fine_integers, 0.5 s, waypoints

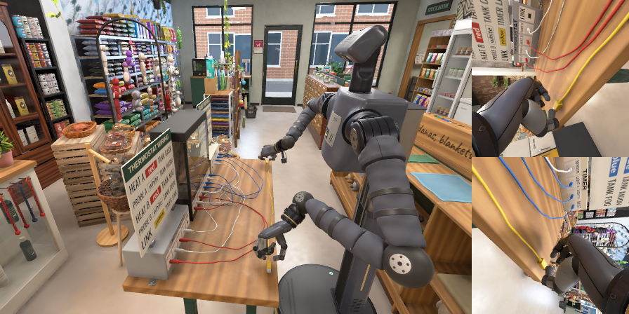R 346 -439 905, 0 -62 -78, 100 -1 0, 10, tips 18 30 106, 18 65 108, 6 43 74, -10 40 66, -21 39 60. L 343 339 904, 0 62 -78, -100 0 0, 10, tips 18 -29 106, 18 -64 107, 7 -44 74, -10 -40 66, -21 -39 59. Base. Camera 388 901 1526, 10 -91 -41, -99 -11 0
34550,-43946,90486,18390,18276,-6390,963,1770,2951,10625,1759,6502,10809,623,4327,7423,-993,4015,6578,-2148,3885,5969,34321,33916,90359,-18331,18357,6379,962,1765,-2938,10631,1761,-6436,10746,654,-4365,7365,-951,-4016,6574,-2097,-3874,5947,0,0,0

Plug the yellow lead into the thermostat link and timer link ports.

34329,-43853,87924,18389,18282,-6391,970,1764,2900,10652,1759,6476,10807,621,4338,7445,-998,4013,6535,-2126,3881,5976,34373,33705,87742,-18327,18362,6376,1006,1830,-2931,10641,1776,-6381,10675,652,-4394,7353,-955,-4006,6570,-2072,-3878,5957,20,0,-4
